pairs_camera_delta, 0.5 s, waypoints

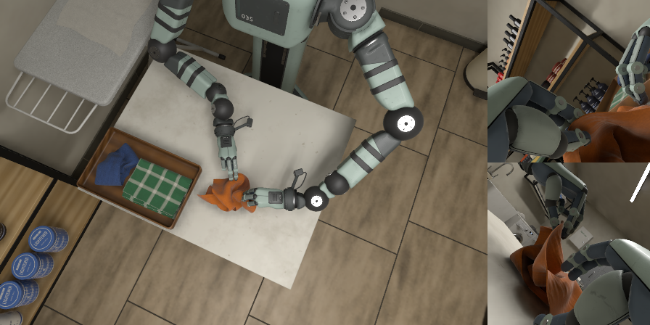R -34 30 1057, 7 87 49, 7 49 -87, 52, tips 13 7 104, 20 72 105, 6 71 105, -8 34 55. L 7 102 981, -69 18 70, 72 18 67, 0, tips 13 -30 105, 22 -40 105, 5 -41 107, -8 -35 48. Base. Camera 1065, -1 -27 -96

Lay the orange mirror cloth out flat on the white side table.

R: position x=+0 y=+0 z=+0 grip=+1 thumb thumb_x=+0 thumb_y=+0 thumb_z=+0 index index_x=+0 index_y=+0 index_z=+0 middle middle_x=+0 middle_y=+0 middle_z=+0 ring ring_x=+0 ring_y=+0 ring_z=+0 | L: position x=+19 y=-25 z=-22 rotation rx=+0.0 ry=-1.0 rz=-10.3 thumb thumb_x=+2 thumb_y=-24 thumb_z=-10 index index_x=-5 index_y=+10 index_z=-5 middle middle_x=-2 middle_y=+13 middle_z=-8 ring ring_x=+0 ring_y=-1 ring_z=-1 | base forward=+0 left=+0 turn_left=+0.0
